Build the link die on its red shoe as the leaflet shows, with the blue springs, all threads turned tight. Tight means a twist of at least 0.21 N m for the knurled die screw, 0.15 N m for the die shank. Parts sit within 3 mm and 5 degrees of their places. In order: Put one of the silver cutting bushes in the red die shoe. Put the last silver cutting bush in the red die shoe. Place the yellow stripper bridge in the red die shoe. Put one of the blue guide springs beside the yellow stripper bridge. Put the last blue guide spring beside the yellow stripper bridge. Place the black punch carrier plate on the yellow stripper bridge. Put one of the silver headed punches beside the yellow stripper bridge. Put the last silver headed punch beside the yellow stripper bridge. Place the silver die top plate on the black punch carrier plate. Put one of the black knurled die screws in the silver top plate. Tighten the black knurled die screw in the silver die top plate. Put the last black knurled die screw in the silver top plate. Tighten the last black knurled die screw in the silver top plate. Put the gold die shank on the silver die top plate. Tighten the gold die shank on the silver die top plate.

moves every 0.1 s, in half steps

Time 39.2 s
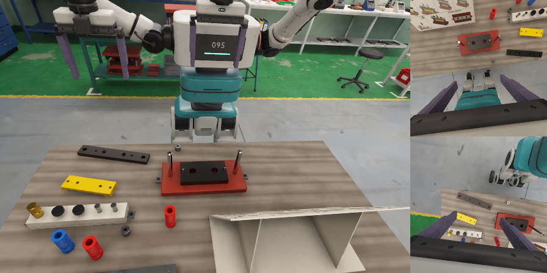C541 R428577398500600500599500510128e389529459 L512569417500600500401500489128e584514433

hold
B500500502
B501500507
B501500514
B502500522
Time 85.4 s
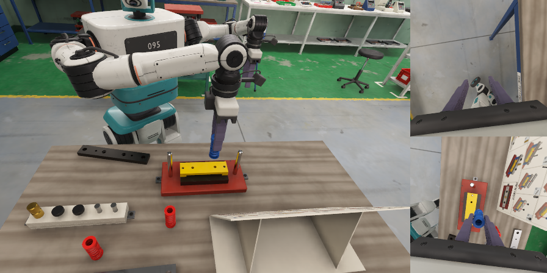C541 R518607366499600500511500401032e442554358 L558619490500600500510500401060e539578558

R597494553
R595500550
R578510540
R552520526
R526522512
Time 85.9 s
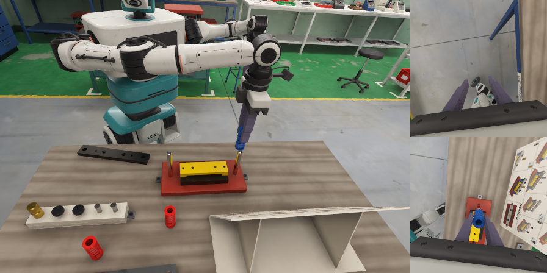C541 R538609378499600500511500401032e463554380 L558619490500600500510500401060e539578558

R508516501
R501508499
hold
hold
hold
R499508499
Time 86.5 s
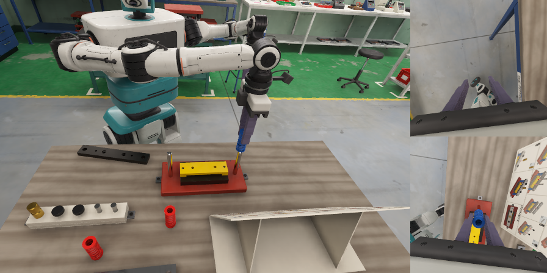C541 R538611378500600500511500401032e464556381 L558619490500600500510500401060e539578558

R499518499
R500532500
R501546501
R499566501
R499580501
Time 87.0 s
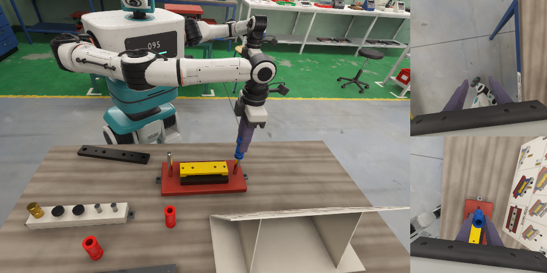C541 R538622377500600499511499401032e463561378 L558619490500600500510500401060e539578558

R499586501
R499584501
R499568501
R499548501
R499524501
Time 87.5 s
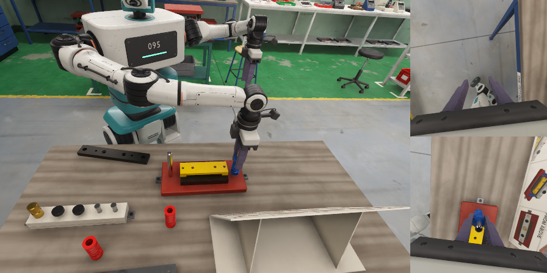C541 R538642377500600500511500401032e463571377 L558619490500600500510500401060e539578558

hold
hold
R500498500
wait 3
R500500500500500500514
hold
hold
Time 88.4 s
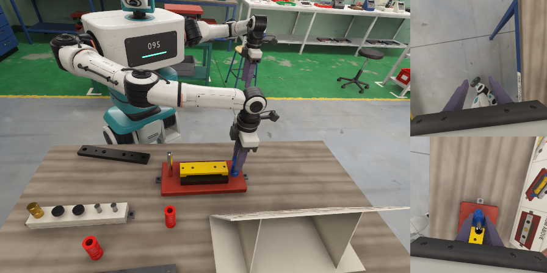C541 R538642377500600500511500401035e463572378 L558619490500600500510500401060e539578558

hold
hold
hold
R500492500
R499476501
R499454501
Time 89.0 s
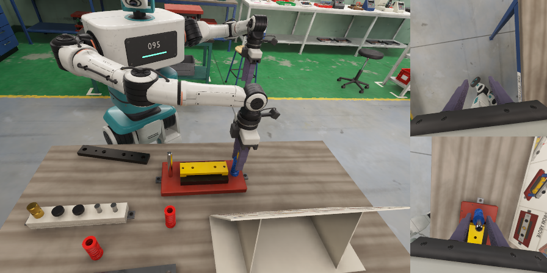C541 R538639377500600500511500401046e463571377 L558619490500600500510500401060e539578558

R499424501
R499408499
R492418494
R475440484500500500515
R447458464
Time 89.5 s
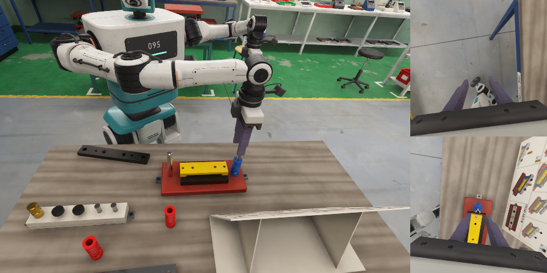C541 R534619375500600499511499401046e461560375 L558619490500600500510500401060e539578558

R424470450
R413480441
R409488439
R407494438
R407498438
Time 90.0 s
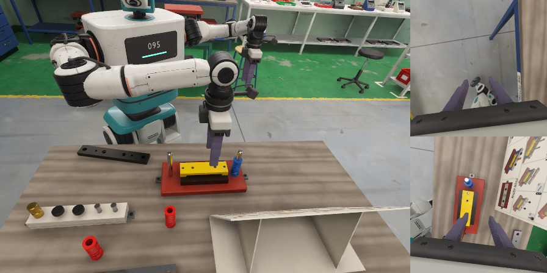C541 R510615359501600499511499401061e438558354 L558619490500600500510500401060e539578558

R409500439
R407502441
R407504441
R409504439
R409504439
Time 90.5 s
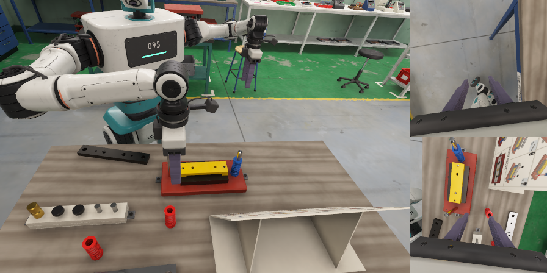C541 R488615344501600499511499401061e413560344 L558619490500600500510500401060e539578558

R407506438
R407506438
R409508439
R410508441
R410508441
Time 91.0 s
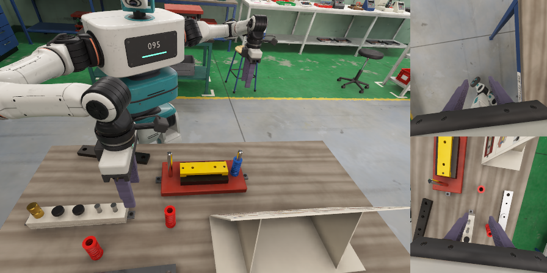C541 R460617326501600500511500401061e390563343 L558619490500600500510500401060e539578558

R409510439
R409512439
R409512439
R410512438
R410512438e454498517
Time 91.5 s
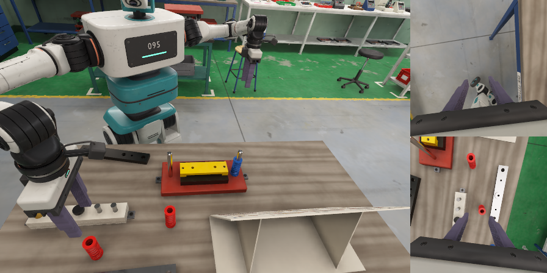C541 R437620311501600500511500401061e373566347 L558619490500600500510500401060e539578558

R410514441
R410514441
R409518439
R409518439
R410518441
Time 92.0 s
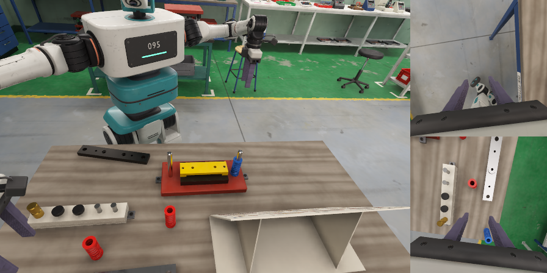C541 R410625292501600500511500401061e364567351 L558619490500600500510500401060e539578558

R412522439
R412526439
R414528442
R422530449
R444530461
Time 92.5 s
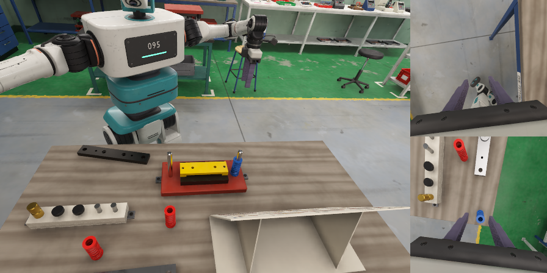C541 R389631279501600501511501401061e366568350 L558619490500600500510500401060e539578558

R466526474
R487516488
R496508496
hold
hold
hold
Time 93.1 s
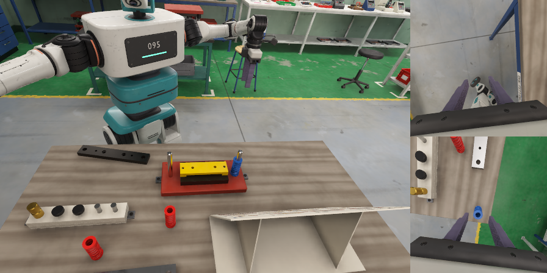C541 R384635275500600500511500401061e368570349 L558619490500600500510500401060e539578558

R501514501
R503528503
R503544503
R501552501
R500546500
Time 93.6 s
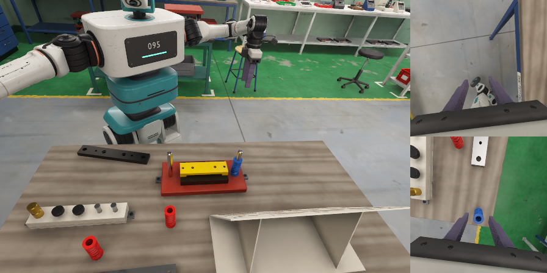C541 R385644276500600500511500401061e368572349 L558619490500600500510500401060e539578558

R500532500
R500516500
R500506500
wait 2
R500500500500500500461
hold
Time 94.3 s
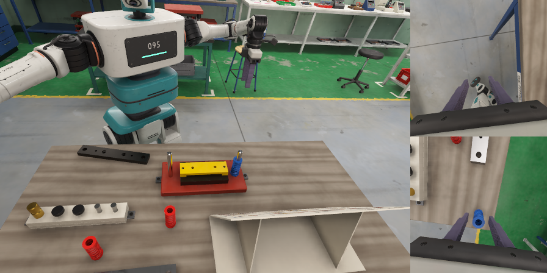C541 R385649276500600500511500401061e368574349 L558619490500600500510500401060e539578558

hold
hold
hold
hold
R500496500
R500482500
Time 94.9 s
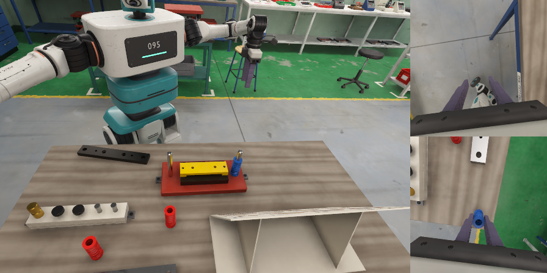C541 R384649276500600500511500401031e368574349 L558619490500600500510500401060e539578558

R503462503
R519442518
R536430535
R551434551
R561442563
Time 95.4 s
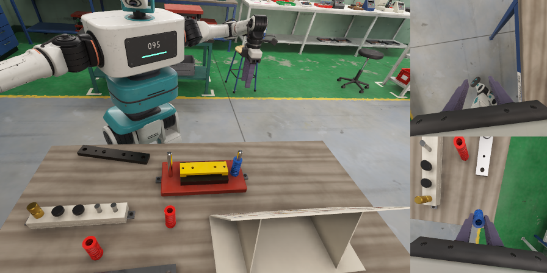C541 R392634282500600499511499401031e361570352 L558619490500600500510500401060e539578558

R567450569e478484511 Le500498500
R571454571
R572460572
R573464574
R575466575
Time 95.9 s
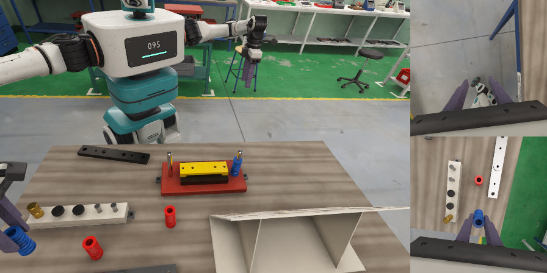C541 R410622302500600499511499401031e357567354 L558619490500600500510500401060e539577558

R575468575
R576470574
R576472574
R578474576e534484484
R576476577
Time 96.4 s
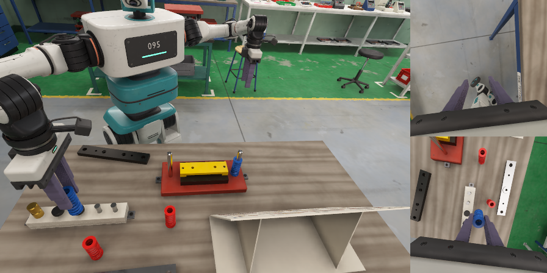C541 R428615320500600499511499401031e363565351 L558619490500600500510500401060e539577558

R576476577
R576478577
R575480575
R575482575
R576484577
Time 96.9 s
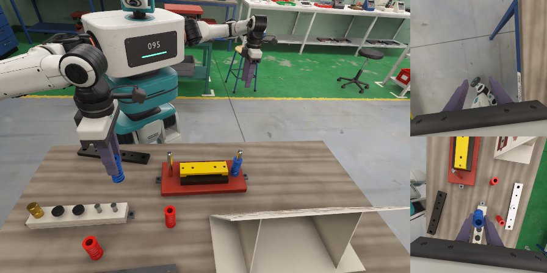C541 R451609343500600499511499401031e379561345 L558619490500600500510500401060e539577558

R578486576e577478488
R578488576e581478492
R576492577e582482496
R575498575e584488501
R569504569e583490506
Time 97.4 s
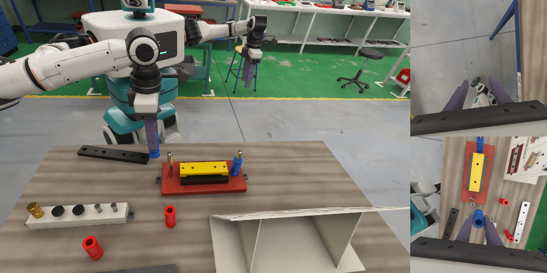C541 R472606364500600499511499401031e402556344 L558619490500600500510500401060e539577558

R549516550e559498506
R527522527e530504503
R509518510
R503512503
hold
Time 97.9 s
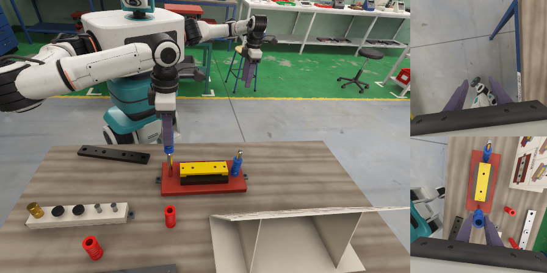C541 R480611371500600500511500401031e411557344 L558619490500600500510500401060e539577558

hold
hold
R499508499
R499518499
R499532501
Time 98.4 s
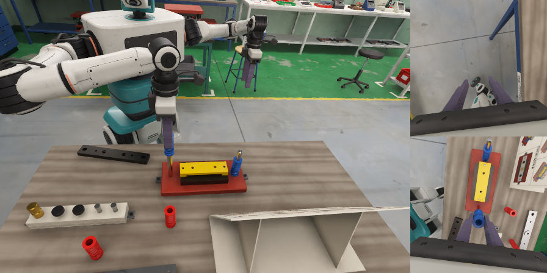C541 R480614371500600500511500401031e410558344 L558619490500600500510500401060e539577558

R499544501
R500562500
R500580500
R500588500
R499584501
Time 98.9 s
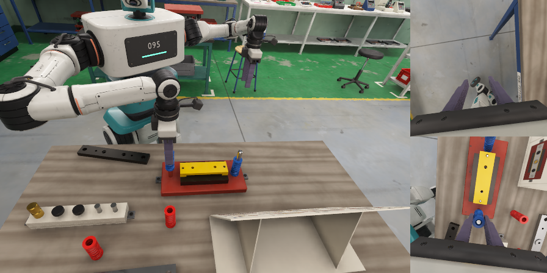C541 R479634371500600500511500401031e410567343 L558619490500600500510500401060e539577558

R499566501
R500546500
R500524500
hold
hold
R500500500501500501514
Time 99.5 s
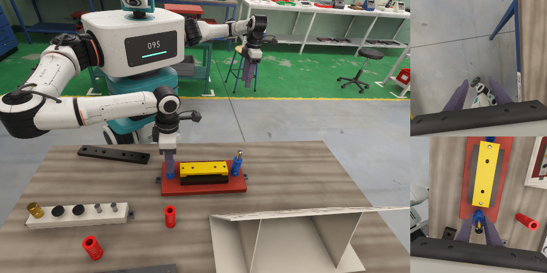C541 R479643371500600500511500401031e410572343 L558619490500600500510500401060e539577558

hold
hold
hold
R500494500
R500482500
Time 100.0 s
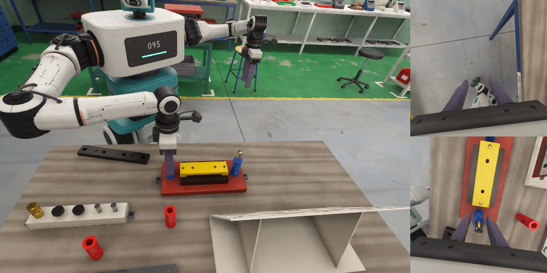C541 R479642371500600500511500401045e410572343 L558619490500600500510500401060e539577558

R500462500
R500440500e497466500 Le500498500
R500426500e497456500
R500420500e501462501
R500432500e501472501
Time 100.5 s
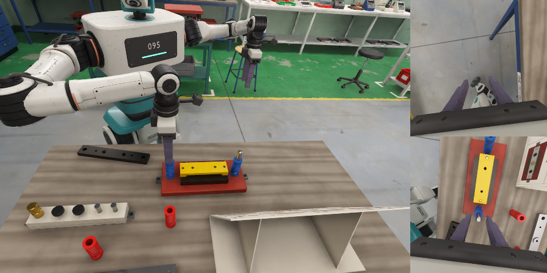C541 R479626371500600500511500401045e410564343 L558619490500600500510500401060e539577558

R500454500e501478501
R500476500
hold
hold
hold
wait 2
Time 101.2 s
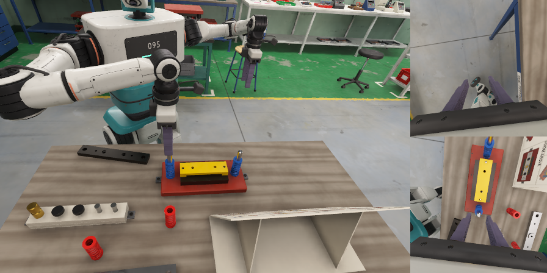C541 R479619371500600500511500401045e410561344 L558619490500600500510500401060e539577559

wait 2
B496500495
B484500481
R497500500 B469501463
L496498501 B457502449
R494498502 B453502445
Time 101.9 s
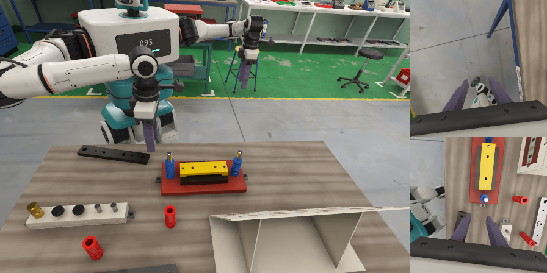C541 R466620374499600500503500400045e390561356 L553619487500600500503500400060e540577557

L500500500 B458502451
B471501465
R504502499500500500500 B487501483
R506502498 L504502499
hold
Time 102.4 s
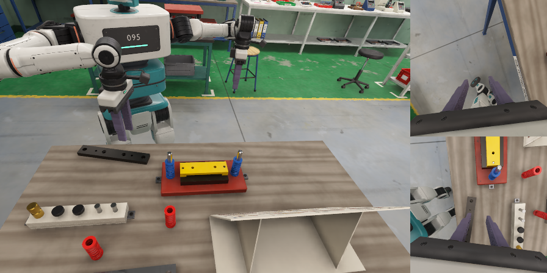C541 R442619385500600500490500401045e369561372 L544619484500600500489500401060e541577555

R501500499
hold
hold
hold
R490510506500500500525
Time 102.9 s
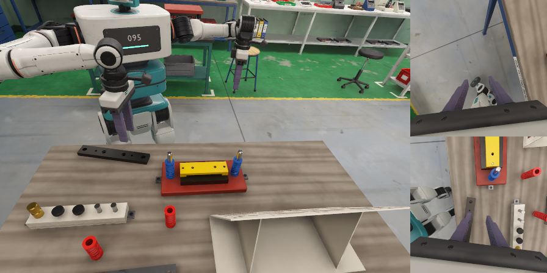C541 R444620384500600500490500400045e370561371 L545619484500600500490500401060e541577555

R475524514
R456540526
R441554536500502500500
R435564539
R437568537
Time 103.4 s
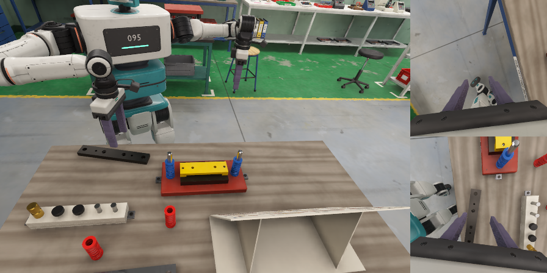C541 R431631391500600500489500401070e358567373 L545619484500600500490500401060e541577555

R444574533
R456576529
R471562518
R485544508
R496526504
